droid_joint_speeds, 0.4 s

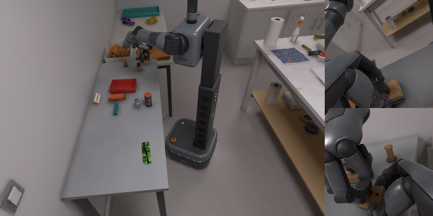R joints 25 40 -24 75 108 -71 -16, 538 -152 908, -50 65 -57, 80 61 0, 34, tips 17 17 124, 25 67 125, 6 67 124, -14 43 56. L joints 96 4 -137 42 8 67 59, 521 -138 949, 1 0 -100, 71 71 0, 24, tips 17 -25 123, 25 -65 124, 6 -66 124, -14 -42 56. Torso joints 746. Base. Camera -394 1221 1873, 36 -62 -69, -89 -45 -6

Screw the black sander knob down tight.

[0.00, -0.01, 0.00, -0.02, 0.00, 0.00, -0.01, 0.80, 0.000, 0.000, 0.000, 0.000, 0.000, 0.000, 0.000, 0.000, 0.000, 0.000, 0.000, 0.000, -0.03, 0.07, 0.13, 0.07, -0.12, -0.08, 0.11, 0.73, -0.003, 0.032, 0.007, 0.002, -0.020, 0.005, 0.000, -0.017, 0.005, 0.000, 0.002, 0.000, 0.006, 0.000, 0.000, 0.000]
